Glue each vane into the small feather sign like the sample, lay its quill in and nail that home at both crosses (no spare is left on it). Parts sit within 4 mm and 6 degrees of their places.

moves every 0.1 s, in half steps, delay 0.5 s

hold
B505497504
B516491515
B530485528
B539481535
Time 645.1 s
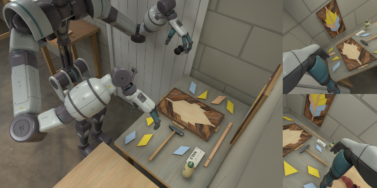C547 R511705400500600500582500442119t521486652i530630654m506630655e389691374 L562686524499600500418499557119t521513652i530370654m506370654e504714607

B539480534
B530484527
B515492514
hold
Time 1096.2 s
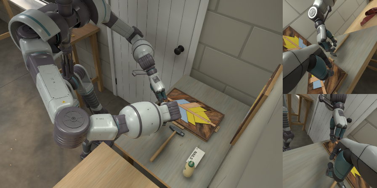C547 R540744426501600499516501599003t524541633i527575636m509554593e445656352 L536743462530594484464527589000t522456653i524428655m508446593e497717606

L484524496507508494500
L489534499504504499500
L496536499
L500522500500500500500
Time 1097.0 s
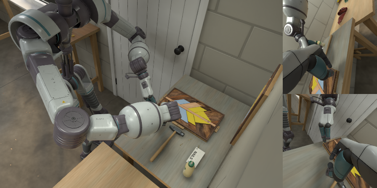C547 R540744426501600499516501599003t524541633i527575636m509554593e445656352 L526749460546589494490512599000t522456653i524428655m508446593e499717603

L500514500t500507500i499493500
L500512500
L500512500t500502500
L500512500
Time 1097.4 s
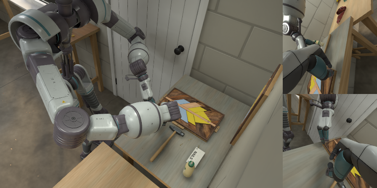C547 R540744426501600499516501599003t524541633i527575636m509554593e444656352 L526751460546588494489513599000t522456653i524427655m508446593e498718603

hold
L500502500
hold
hold
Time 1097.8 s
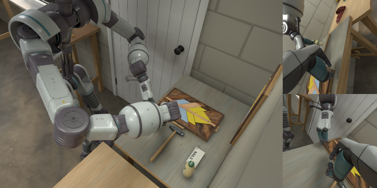C547 R540744426501600499516501599003t524541633i527575636m509554593e444656352 L526754460546589494489513599010t521463653i523421655m509446593e497719603

Lt500496500i500502500
Lt500495500i500504500
Lt500495500
Li500504500
Lt500497499m500500499
Lt500499500i500501500m499500500
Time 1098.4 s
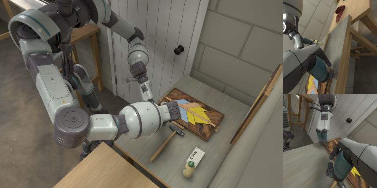C547 R540744426501600499516501599003t524541633i527575636m509554593e444656352 L526755460546589494489513599009t521463653i523421655m509446593e497719603

Li500501500m500500501
Lt500497499i500504499m500500498
Lt500499500i500501500m501500500
Lt500501500
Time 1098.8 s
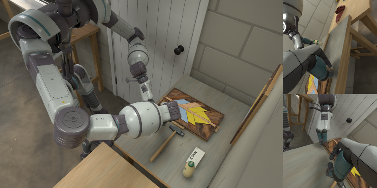C547 R540744426501600499516501599003t524541633i527575636m509554593e444656352 L526755460546589494489513599001t522457653i524426655m508446592e497719603

Lm500500501
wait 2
Lt500497500i500503500
Lt500496500i501504500
Li501504500
Lt500496500i501504500
Li500504500
Lt500496500i500504500
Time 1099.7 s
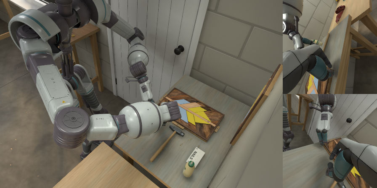C547 R540744426501600499516501599003t524541633i527575636m509554593e444656352 L526755460546589494489513599000t521457653i524428655m509446593e497719603

Lt500496500
Lt500499499i500503499
Lt500499499m500500497
Lt500498499i501504499m500501496
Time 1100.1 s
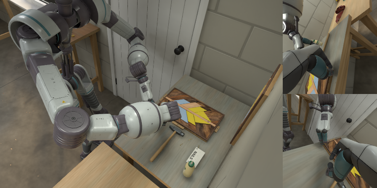C547 R540744426501600499516501599003t524541633i527575636m509554593e444656352 L526755460546589494489513599000t522452653i525433655m509446593e497719603

Lm500500496
L500500500m500500496
Li500504499
Lm500500498
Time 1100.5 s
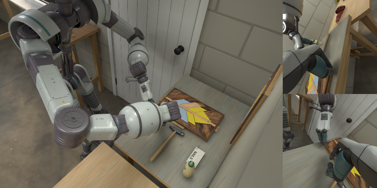C547 R540744426501600499516501599003t524541633i527575636m509554593e444656352 L526755460546589494489513599000t522451653i525434655m509446592e497719603

hold
hold
hold
Lt500497500i501503499m500500499
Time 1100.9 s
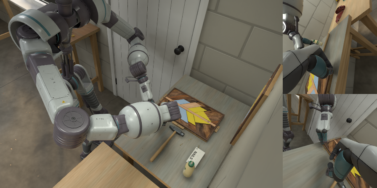C547 R540744426501600499516501599003t524541633i527575636m509554593e444656352 L526755460546589494489513599000t522449652i525436655m509446587e497719603

Li501504499
Ri500499500 Lt500496499i501505498m500500498
R503500497500506500500t500501500 L500492500495496504500m500499497
R506498492500516500500 L500482500490490509500t500495499i500504499
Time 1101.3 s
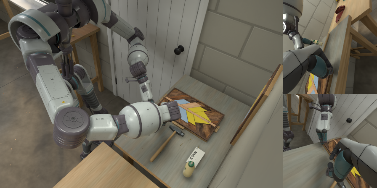C547 R540744426501600499516501599003t524541633i527575636m509554593e444656352 L526755460546589494489513599000t522449652i525436655m509446586e497719603

R509498487502526499500 L499472502485484513500t500496499i500503499
R508498485501532498500 L497466503480480516500i500503499e483506513
R508498485501536498500e476482484 L500466506478478519500m500500501e480506516
R510496485501536498500e479478485 L503468510478478519500t502494498i501505498
R510496485501536498500e480478487 L509474516478478519500
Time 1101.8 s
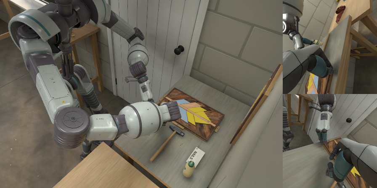C547 R541744425501600499520501598002t524542633i527574635m509554593e444656351 L526754460544589492487515598000t521449653i526437654m509445583e496719604

R508500483501536498500e482478489 L513484521478478519500i501506498m500500499
R509498483501536498500 L518490526478476517500m500500498
R510498485501536498500 L523494529478476517500t502497499i500503499m500501500
R508502485499538498500 L524498532478478519500i501503499m500501502
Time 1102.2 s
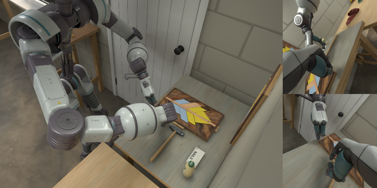C547 R543743422501600500543500590002t524542633i527574635m509554593e439653348 L526747461534593485470526592000t519450653i525435655m509445583e492721607

R509498487499536498500 L527498534478478519500t502497499
R509498487501536498500 L527498534478478517500m500500502
R507502488501536498500e494492495 L527500534478478517500t502497499
R508502485501536498500e493504496 L526500532478476517500
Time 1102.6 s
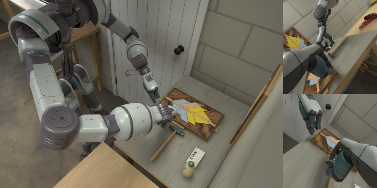C547 R545743419502600500565498576002t524542633i527574635m509554593e436648346 L528744465525594475451534580000t519450653i525435655m509445582e484721613

R509500487502536499500e488520495 L526500532478476519500
R509500487502538499500e484530496 L525500534478478519500
R507502488499538498500 L525500534478478517500i500502500
R510502485499536498500 L525500534478476517500t501498499
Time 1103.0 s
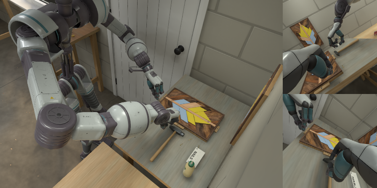C547 R547743416504600500583497555002t524542633i527574635m509554593e435644345 L534743472517591463434538565000t520450653i526435655m509446584e475721619

R511504482499536498500 L524502532478476519500
R513506480499538498500 L524502532478478519500
R513506480499538496500 L526500532480478518500
R515508479497536497500e507526508 L524500532480476518500
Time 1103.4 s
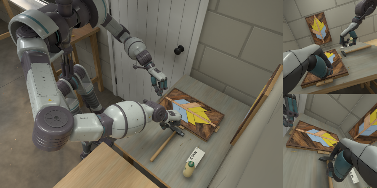C547 R549743413504600500595496531002t524542633i527574635m509554593e432650344 L539743479511586451419537546000t520451653i526435655m509446585e465723623

R515508479498536499500e512522511 L524502532478476517500t502497499
R513510480498536499500e514524512 L524502532478476517500
R511512482498536499500e517526514 L524502532478478519500
R512516484498536499500e521526515 L522502531478478519500
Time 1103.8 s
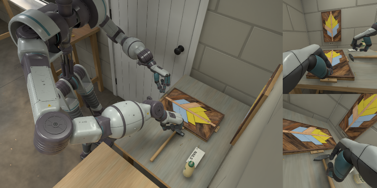C547 R552744409506600499600494503001t524542633i527574635m509554593e431657345 L544742486509578438408531526000t520451653i526435655m509446585e455726623

R511514482498536499500e522524517 L524500532478476519500
R510518485498536499500e524524518 L522502533478476519500
R510516485498538499500e527522521 L524500531478478517500
R510516485498538499500e530524522 L522502531480478518500
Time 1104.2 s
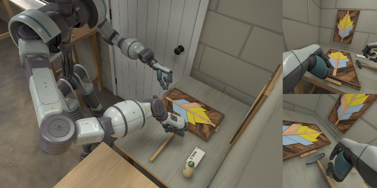C547 R554745404507600497597493477001t524542633i527574635m509554593e434662348 L549742492510569428402520505000t520451653i526435655m509446585e445731620

R511516486498536499500e530522522 L524500531480478518500
R510520485498536501500e530522524 L518502526482480516500
R512516484498536501500e531522526 L514500519486484510500
R511514486498536499500e531522528 L507498510493492506500
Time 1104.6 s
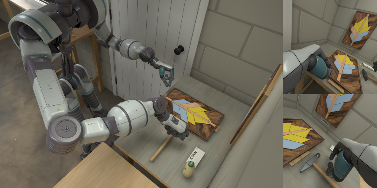C547 R557748400507600495587491452001t524542633i527574635m509554593e439667351 L554742499514558420401505486000t520451653i526435655m509446585e436735615

R509518487498536499500e531522528 L503502503
R509516489498532501500e528518525 L502500501500498500500
R506514492500524500500e523514522
R503516495500514500500 L500500500500500500500
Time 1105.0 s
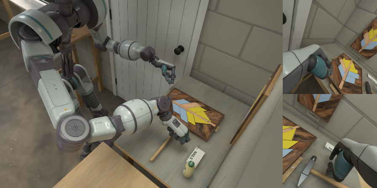C547 R559752397507599492571490430001t524542633i527574635m509554593e445672356 L559741505520548415404490472000t520451653i526435655m509446585e431739608

R502520493498506501500
R502520499
hold
L500498500
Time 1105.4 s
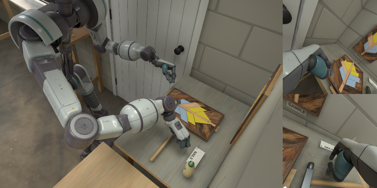C547 R561755394505599491551489415001t524542633i527574635m509554593e450676362 L560741506522547414405488470000t520451653i526435655m509446585e430740607

hold
hold
R500502500500502500500
R503506503500506500500
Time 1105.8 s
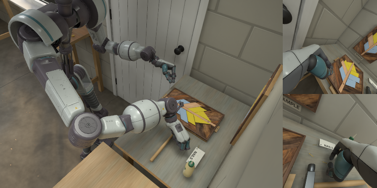C547 R562759393505599490547489413001t524542633i527574635m509554593e451678363 L560741506521547414405488470000t520451653i526435655m509446585e430740608

R504510505500506500500
R504510505500506500500 Lt501497499
R502510501
R500508500500502500500
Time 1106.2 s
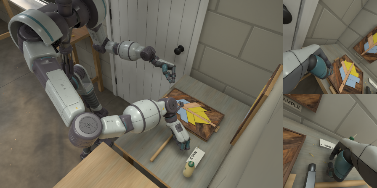C547 R562758393505599490547489412001t524542633i527574635m509554593e451678363 L560741506521547414405488470000t520451653i526435655m509446585e430739608

R500508500
R500508500
hold
R500504500
